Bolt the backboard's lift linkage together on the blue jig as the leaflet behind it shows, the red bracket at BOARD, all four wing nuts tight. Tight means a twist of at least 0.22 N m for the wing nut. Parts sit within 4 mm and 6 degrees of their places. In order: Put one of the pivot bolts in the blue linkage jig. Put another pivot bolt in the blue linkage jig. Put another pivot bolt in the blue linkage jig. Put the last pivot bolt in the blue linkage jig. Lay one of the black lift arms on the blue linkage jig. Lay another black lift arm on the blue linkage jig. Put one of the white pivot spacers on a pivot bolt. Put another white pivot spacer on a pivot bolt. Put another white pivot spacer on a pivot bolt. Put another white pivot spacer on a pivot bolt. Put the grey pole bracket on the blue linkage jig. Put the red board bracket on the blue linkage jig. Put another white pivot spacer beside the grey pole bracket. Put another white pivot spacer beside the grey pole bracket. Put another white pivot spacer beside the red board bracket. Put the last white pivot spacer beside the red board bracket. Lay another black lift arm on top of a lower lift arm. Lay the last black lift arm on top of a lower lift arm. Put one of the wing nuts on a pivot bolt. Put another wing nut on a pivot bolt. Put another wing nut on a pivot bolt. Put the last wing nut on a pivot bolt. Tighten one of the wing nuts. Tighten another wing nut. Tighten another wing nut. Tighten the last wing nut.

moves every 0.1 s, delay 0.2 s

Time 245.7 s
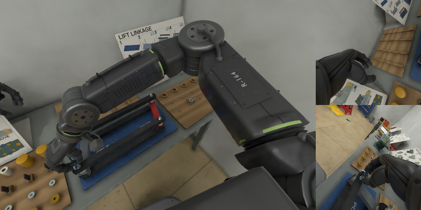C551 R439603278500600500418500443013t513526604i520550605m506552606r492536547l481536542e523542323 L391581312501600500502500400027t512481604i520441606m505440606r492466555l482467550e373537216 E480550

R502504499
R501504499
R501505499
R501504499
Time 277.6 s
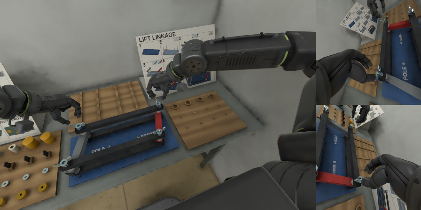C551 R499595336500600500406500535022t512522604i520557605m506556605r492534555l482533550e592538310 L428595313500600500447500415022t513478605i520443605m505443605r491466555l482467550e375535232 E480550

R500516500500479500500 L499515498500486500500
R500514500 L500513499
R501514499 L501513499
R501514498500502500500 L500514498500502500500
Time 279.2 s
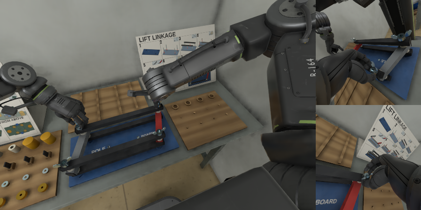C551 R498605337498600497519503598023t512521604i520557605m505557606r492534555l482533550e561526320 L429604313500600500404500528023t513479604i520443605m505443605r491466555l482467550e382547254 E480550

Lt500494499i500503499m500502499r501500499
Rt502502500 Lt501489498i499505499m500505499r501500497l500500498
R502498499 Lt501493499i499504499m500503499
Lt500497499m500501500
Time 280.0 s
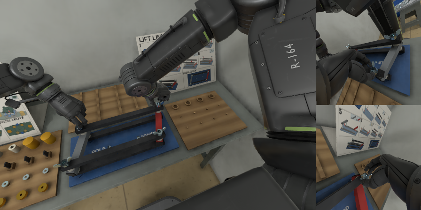C551 R498604338500600500569500572023t513521605i520557605m505557605r492534555l482533550e542515317 L429604313500600500409500541016t514475604i519446605m505446604r492466552l482467548e384546257 E480550

R500489496500434500500t500502500e553493493 L498489498500434500500t499500500i500499500m500499500r500499500
R500487494500427500500e581519501 L498487498501427500500t500504501i501497501m500497501r500500503l500500502
R501488495500429501500t499499500m500500501e593542503 L500487498501429499500
R503490498501433501500e592558499 L501489499501433499500r500500502
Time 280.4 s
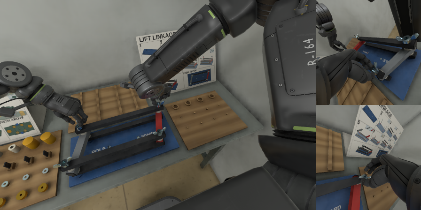C551 R498602338500600499532501595021t514523605i520557605m505556605r492534555l482533550e550511314 L428602313499600500400499498016t513474604i519447605m505446604r491466551l482467546e380543248 E480550

R504493500501437501500e579560493 L501492498501438498500t500501500i500499500r500500502l500500501
R504496500501441501500e560546488 L501495497501442499500l500500501e501481486
R504498500501444501500 L502497496501445499500e498502495
R503499500500445502500 L501498498502444500500r500500501l501500501e498511505
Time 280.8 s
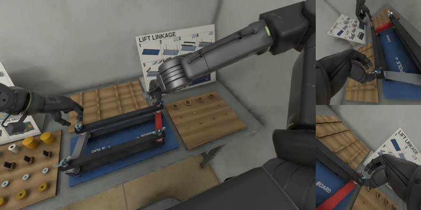C551 R497599336501600499454502589022t513522605i520557605m505556606r492534555l482533550e578526314 L427599313498600499432498426022t513478605i520444605m505443605r492466554l482467548e376534235 E480550

R501498500500444502500e515519496 L499498499502442500500
R501498501500442502500 L500498500502440500500
R502498501500438502500 L501498499502437500500e521484542
R503499501499434502500 L503499499501434501500e537465554
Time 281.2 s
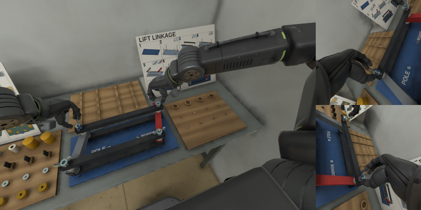C551 R499599336502600500409502541022t513522605i520557605m505556606r492534555l482533550e589533311 L427599312500600498491498400022t513478604i520444605m505443605r492466555l482467550e376534235 E480550

R502499500499429502500 L502499498500430501500e558445560
R501499499498427502500 L501499498500428502500e575436559
R500500499498431502500 L500499498500430503500e582442550
R500501499498436501500e448495521 L500499498500435503500e580455540
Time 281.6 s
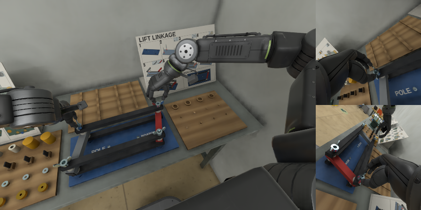C551 R500599337502600501405503468022t513522605i520557605m505556606r492534555l482533550e586542315 L428599311502600500561498421022t513478604i520444605m505443605r492466555l482467550e386525250 E480550

R499505498498448501500e448476515 L501503498500447502500e563475531
R499511499499467500500e460477509 L501510498500466501500
R499515499500494499500e484489503 L500516498499493501500
R500512499500527499500e515498495 L498513499499526501500
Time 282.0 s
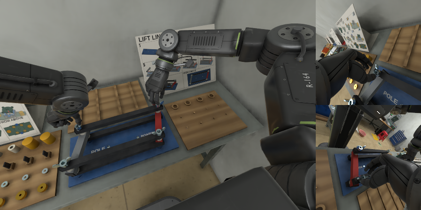C551 R500600337500600501447500415022t513522605i520557605m505556606r492534555l482533550e570541322 L428599311501600501598499478022t513478604i520444605m505443605r492466555l482467550e410508264 E480550

R500507497500553499500e542508487 L498507499499553500500e473501481
R500501497500569500500e554507480 L500502498500569500500e442517465
R499498497500573501500 L500500498500573499500e420539453
R497498498500571501500m500500499e540492477 L499500499501571499500e416556446
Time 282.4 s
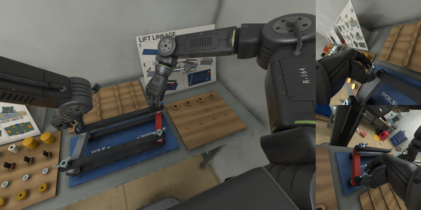C551 R500605337501600500440501420022t513522605i520557605m505556606r492534555l482533550e571539321 L428604311500600500596500471022t513478604i520444605m505443605r492466555l482467550e412508265 E480550

R496498499500567502500m500499499 L497500501501567500500e427563443
R497498498500561502500e512475486 L497499501502560500500t499500500i500502500e445559445
R498497498500554502500e504480491 L498499501502555500500e461551453
R498497498500550502500 L498499501502551500500
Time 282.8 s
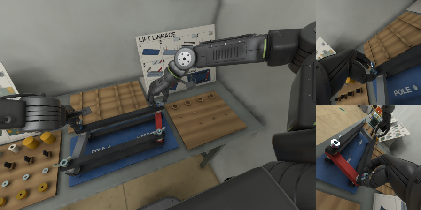C551 R500605337502600500401502490023t512522605i520557605m505558605r492534555l482533550e586536314 L428604312501600498543498410023t513478604i520442605m505443605r492466555l482467550e386523249 E480550

R498498499500551502500 L499499501501551499500e487518476
R497498501501553502500m500498499 L499499501501552499500i500502499
R497498502502555501500t502501499 L500499501501554499500e498503496
R498497502502556501500 L500498502502555499500t499500500
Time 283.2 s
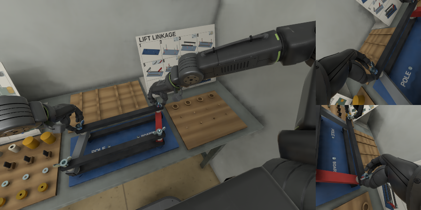C551 R499605337502600499410502543023t512522605i520557605m506558605r492534555l482533550e587531312 L428604312499600499489499401023t513478605i520443606m505443605r492466555l482467550e376535236 E480550

R499498502502557500500m499498500 L501498503502557498500i500503500
R499498501501561500500e444485518 L502498502501561498500
R499499501500567500500t501500500m499499500e425465512 L503498501500567498500
R500499501500572499500t500505499i500497499m500498499l500500499e410450501 L503498500500572498500t498499500
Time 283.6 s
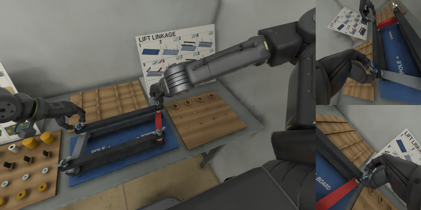C551 R498604337500600499460501592023t513521604i520557605m506557605r492534555l482533550e578532317 L427604312498600499427498432023t513478605i520443605m505443605r492466555l482467550e375538236 E480550

R502499501501575498500t501510498i499495499m500496498r500500498l500500498e402445487 L504498499500576498500e525511553
R502498501501565498500t501512497i499494498m500495498l501500498e415456481 L504498499500565497500e527501549
R501497501502543498500t501509498i499496499r500500497l501500498 L504497499499542498500e521496534
Rt501504499l501501498 L503497499500520499500i500502499
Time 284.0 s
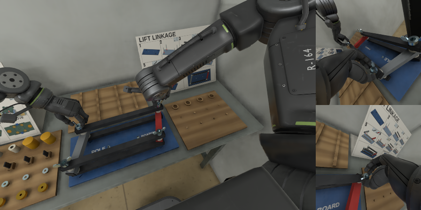C551 R498605337498600498528502596021t512522604i520555605m505557605r492534555l482533550e552519318 L428604313498600500400498494022t513478605i520443606m505443605r492466555l482467550e380545249 E480550

Rt501500501i500501501m500498500r500500498
Rt501498501i501502501m500500501r500500498l500500498
Rr500501498l500500498
R501499499m500499500r500501499l500500499 Lt500499499
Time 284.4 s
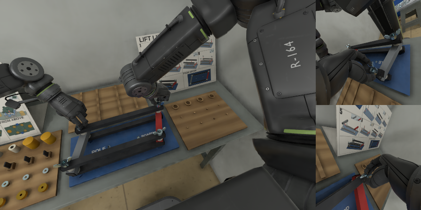C551 R498605338500600500569500572011t512528603i519551604m505554604r492534552l482534547e539512314 L429604313500600501409500541022t512479605i520444605m505443605r492466555l482467550e385544257 E480550

R501499499500497500500t500497501i500503501m500501500r500501500l500500501 L500499499500497500500
R501496499500478500500m500502500r500500502e513493496 L500496499500478500500
R501493498500454500500i500503500l500500502e530489494 L499493499500454500500t500499500i501500500e482492468
R500490496499436500500t500497500i500502500r500499504l500499504e558500499 L498489498500435500500e478486454
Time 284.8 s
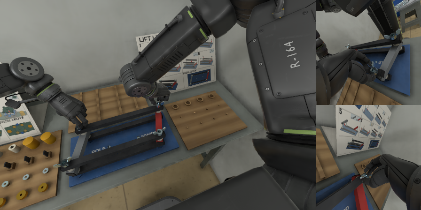C551 R498604338500600500569500573014t513527604i520553605m505554605r492534550l482534546e539512314 L429604313500600501409500541022t512478604i520444605m505443605r492466555l482467550e385544257 E480550

R500488494499428500500t500497500i500502500m500501500r500500504e586524506 L498487498500427500500i500499500e480479450
R501488495500428501500r500500502e599547507 L500487498500428499500e487474456
R503490498501432501500r500500501e596560501 L501489499501432499500e497464466
R504492500502438502500e581561494 L502491499502438498500e506457479
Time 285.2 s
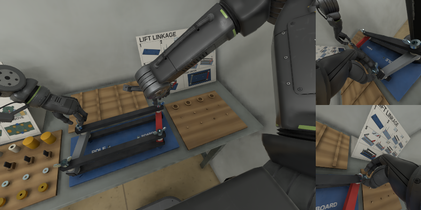C551 R498602338501600499524501597019t512524604i520556605m505556605r492534554l482533549e556512314 L428602313498600500401498490021t512478604i521445605m505443605r492466555l482467550e379540244 E480550

R504495500502444502500e562552489 L501494497502444498500e508466488
R503497500501448501500e542534488 L501497496501449498500e502488494
R503499499500448501500 L501499496501449499500e496513501
R502499500500445501500e516517494 L500499498501445500500e497519511
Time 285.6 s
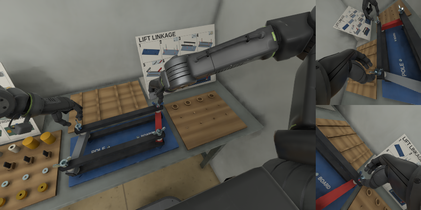C551 R498599336501600499442501581022t512522604i520557605m505556605r492534555l482533550e583530314 L427599312499600499444499417021t512478604i520444605m505443605r492466555l482467550e378527235 E480550

R501499500500442502500e510527500 L499498500502441500500
R502499501500436502500e500535508 L500498500501435501500
R503499501499431502500 L502498499501430501500e534474554
R502499500499426502500 L503499498500426501500e557452562
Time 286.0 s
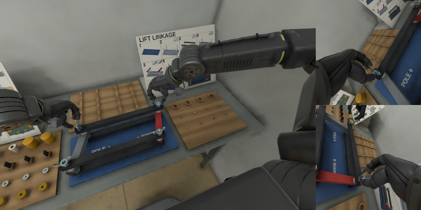C551 R499599337502600500405502531022t512522604i520557605m505556605r492534555l482533550e591537311 L428599311500600499502499400021t512478604i520444605m505443605r492466555l482467550e378531237 E480550

R501499499498425502500 L502499498500425502500e576439560
R500499499498429502500 L500499497500429503500e584442551
R499501498498435501500e447491522 L500499498500435503500e581456540
R499505498498445501500e445467515 L501503498500445502500e561478531
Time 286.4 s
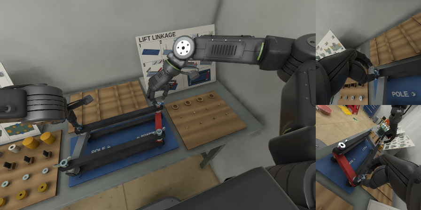C551 R500599337501600502413502451022t512522604i520557605m505556605r492534555l482533550e583546317 L428599311502600499575498434021t512478604i520444605m505443605r492466555l482467550e392518255 E480550

R499511499499464500500e457468509 L501511498500464501500
R500514500500490499500e480483503 L500516498500489501500
R499512499501524499500e512494495 L498514499500523501500
R500507497500551499500e540507488 L499507499500551500500e475500483
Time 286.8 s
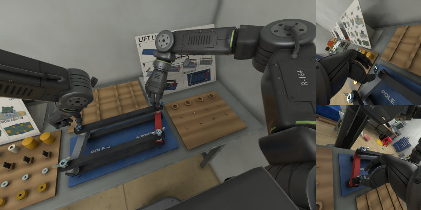C551 R499601337499600500458499409022t512522604i520557605m505556605r492534555l482533550e567539323 L428600311500600501599500490021t512478604i520444605m505443605r492466555l482467550e413508266 E480550

R500502497500568500500e553508481 L500502498499568500500e443515467
R499499497500574501500 L500500498500574500500e420537454
R497498498500572501500e541492477 L499500499501572500500e415555446
R496498498500568502500m500499500 L497500501501567499500t500501500i500501500e425562442
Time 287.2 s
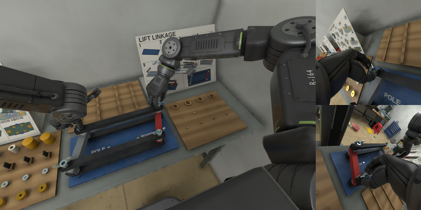C551 R500605337501600501427501432022t512522604i520557605m505557605r492534555l482533550e575540319 L428604311500600499589500453022t513478604i520443605m505443605r492466555l482467550e407509262 E480550

R496498499500561502500t501500500e512474485 L498499501502561500500e442560445
R497498498500554503500e506482491 L498499501502555500500e459552452
R498498498500550502500e506503497 L498499501502552500500t499500500e474536462
R498498499500551502500t501501500e505521503 L499499501501552500500i500502500
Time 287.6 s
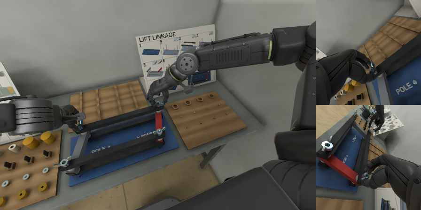C551 R499605337502600500400502498023t512522604i520557605m506557605r492534555l482533550e586534313 L428604312500600498536498407023t513478604i520442605m505443605r492466555l482467550e382527246 E480550

R498498501501554501500 L500499501501553499500
R498497502502557501500t502501500 L500498502501555499500e495514494
R498497503502559501500 L500498502502557498500i500502500
R498498502502561501500m499498500e454488520 L500498502501561498500
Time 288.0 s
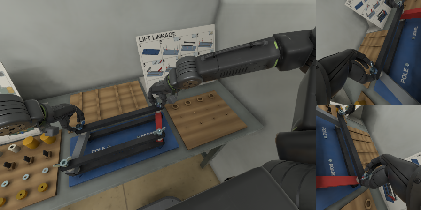C551 R499605336501600498421502561023t512521604i520557605m506557605r492534555l482533550e587537313 L428604312499600498467498405023t513478604i520443605m505443605r492466555l482467550e376535235 E480550

R498499502501565500500e435469519 L501498501501565498500t499499500i500502500
R500499502501570499500t501502500e416448511 L503498501501571498500
R501499502501574499500e405439499 L504498500500574498500
R503498502501576498500e402441486 L504499499500576498500e528508555
